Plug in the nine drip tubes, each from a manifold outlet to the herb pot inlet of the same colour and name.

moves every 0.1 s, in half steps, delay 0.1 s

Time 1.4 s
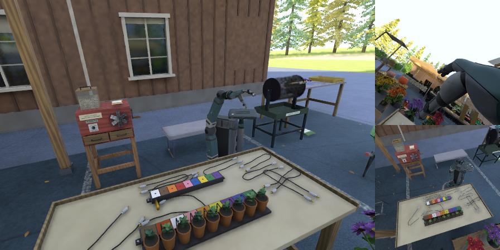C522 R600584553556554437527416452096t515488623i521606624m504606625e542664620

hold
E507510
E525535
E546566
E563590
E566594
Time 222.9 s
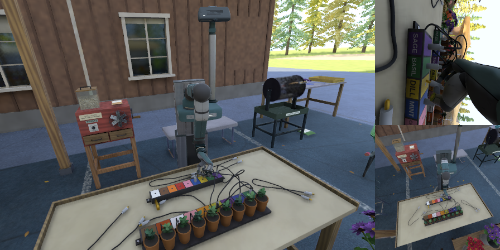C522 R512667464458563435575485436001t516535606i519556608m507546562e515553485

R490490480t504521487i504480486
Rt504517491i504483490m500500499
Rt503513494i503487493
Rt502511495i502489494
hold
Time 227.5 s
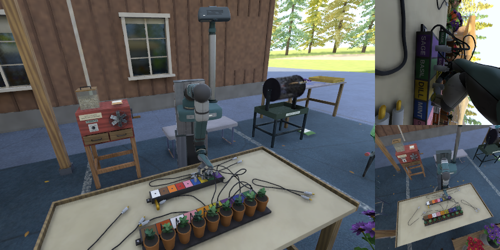C522 R513672465457567440576490435002t515535606i518558610m507546562e515553485

Rt505520488i505479484m500499501
Rt503507497i502493493m500499505
Rt500490500i499511497m500499507
Rt500484500i498518497m500499510
R498502502t498482501i497520499
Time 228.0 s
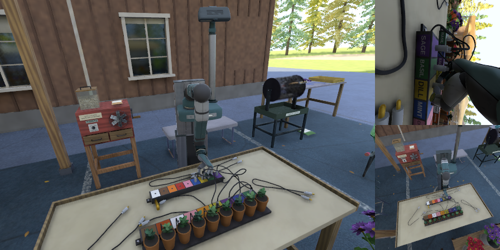C522 R512672466457567439576490435006t516532606i518562607m507544568e515553485

Rt500489500i498515499
Ri499509499m499500502
Rt501499500m499500502
R501494504
R508478514500496502500i500499500m500500502
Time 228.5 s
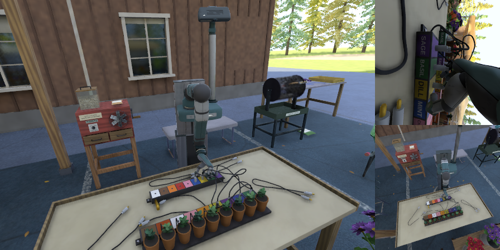C522 R512672466457567439576490435030t516518606i516582606m506543574e515553485

R517454526500494500500i500497501
R526426536500492498500i500496501m501500500
R520408522505496495500i500496501m500500499
R504400491510506492500i500496500m500500499
R487402463519518485500
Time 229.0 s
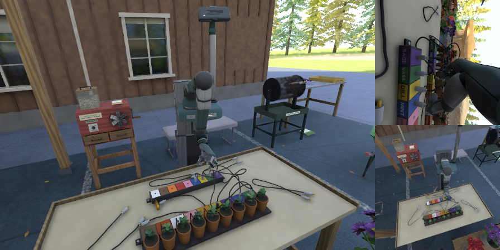C522 R517655471461570440578490438028t516518607i516578607m506543575e518538490

R475404452527528477500
R470410466532534472500
R470420488536538470500
R476438508534534474500
R483456515524528480500
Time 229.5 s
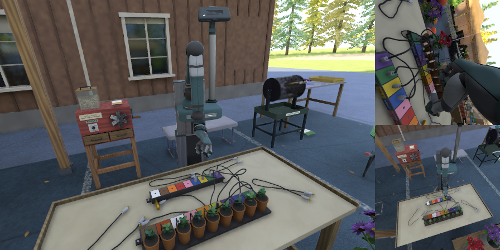C522 R511633465466589471555494417027t516518607i516576607m506543574e509502516

R487474514514518489500
hold
hold
hold
hold
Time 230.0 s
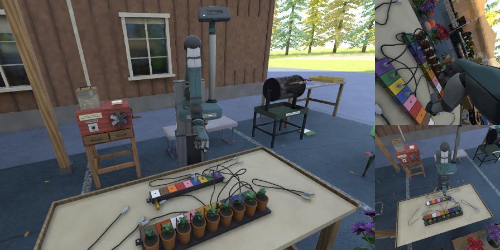C522 R509629468471594482546498411027t516518607i516576607m506543574e507494527

R489506486500506498500t499493508i499510512
R474514468501512496500t499489513i499510514
R452524444499522494500t500490513
R433534428498528491500t500495507i500504505
R418540417498532489500t499499503
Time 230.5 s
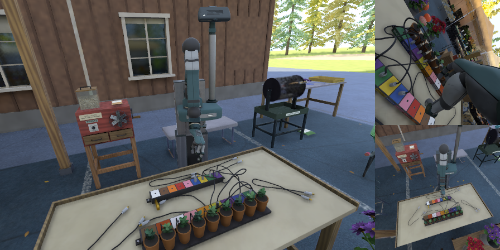C522 R502632460472595485536496407043t515507620i515586621m506543574e504497522

R411544413496534487500
R405546412494536487500t500499500
R403548414494534487500t500498500
R403548414494532489500
R403548414494530489500
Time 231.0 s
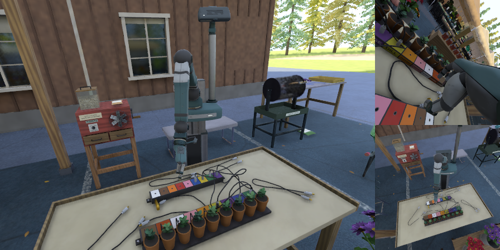C522 R480644437480597490505491401045t515506621i515588623m506543574e493512506

R403546414492530488500
R403546414492530488500t499500500
R404548416492528488500
R406548417492526488500
R408546417492524488500
